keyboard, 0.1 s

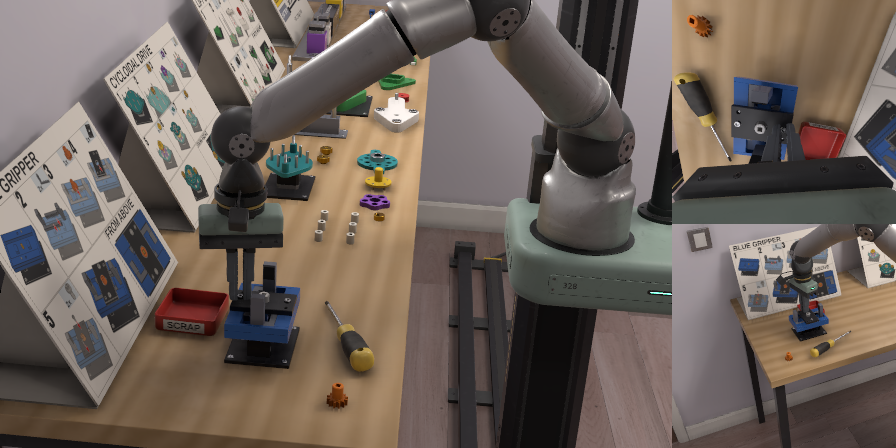R -104 678 1305, 0 100 1, -99 0 -14, 7. Camera 765, 2 40 92, 100 -4 0

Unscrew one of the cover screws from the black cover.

> q12 x7
